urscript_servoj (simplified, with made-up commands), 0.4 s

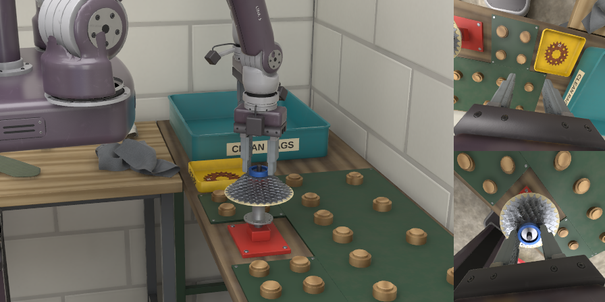R joints -29 39 35 84 1 21 152, 408 4 160, 0 1 -100, 82 -57 0, 42. L joints 9 35 30 88 0 26 -10, 461 250 205, 0 0 -100, 4 100 0, 53. Torso joints 893. Base. Camera -35 -1293 670, 26 91 -33, 96 -28 0
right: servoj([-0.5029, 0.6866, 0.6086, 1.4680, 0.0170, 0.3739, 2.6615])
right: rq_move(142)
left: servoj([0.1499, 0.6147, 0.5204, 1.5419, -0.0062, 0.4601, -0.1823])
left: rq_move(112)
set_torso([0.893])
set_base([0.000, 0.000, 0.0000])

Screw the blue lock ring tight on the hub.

right: servoj([-0.5066, 0.6878, 0.6108, 1.4643, 0.0077, 0.3737, 2.1128])
right: rq_move(115)
set_base([0.000, 0.000, -0.0001])
